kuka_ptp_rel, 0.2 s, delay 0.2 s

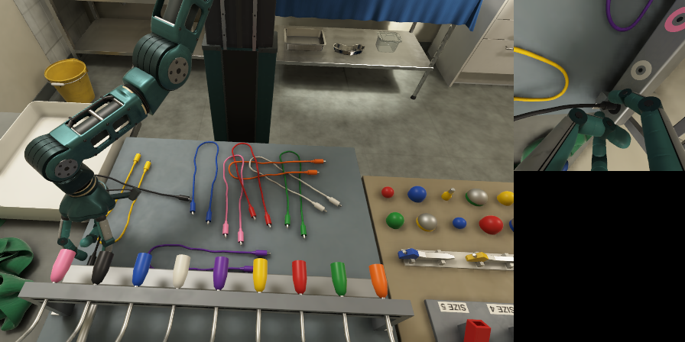R joints 35 34 51 -3 -90 -35, 541 -277 909, 56 0 -83, 83 0 56, 35, tips 0 30 107, 21 12 152, -20 12 152. Torso joints 824. Base. Camera 780 68 1526, -61 0 -79, -3 100 3

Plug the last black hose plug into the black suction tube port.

PTP_REL {A1 2.53, A2 -5.16, A3 10.36, A4 0.89, A5 -3.39, A6 -15.67}
GRIP(34.6)
